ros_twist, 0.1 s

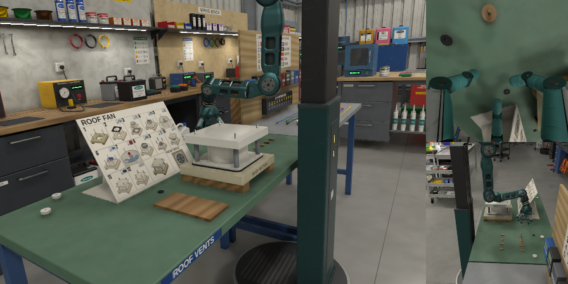R 370 25 874, -7 12 -99, -64 76 13, 59, tips 0 -46 152, 28 16 139, -30 17 141. Base. Camera -395 1247 1233, 51 -82 -26, -86 -51 -6

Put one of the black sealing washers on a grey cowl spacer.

twist: {linear: {x: 0.032, y: -0.057, z: -0.021}, angular: {x: -0.06, y: -0.02, z: -0.38}}
gripper: {position: 0.042}
thumb: {thumb_x: 0.000, thumb_y: 0.036, thumb_z: -0.044}
index: {index_x: 0.011, index_y: 0.008, index_z: -0.005}
middle: {middle_x: 0.000, middle_y: 0.000, middle_z: 0.000}
cmd_vel: {linear: {x: 0.000, y: 0.000}, angular: {z: 0.00}}
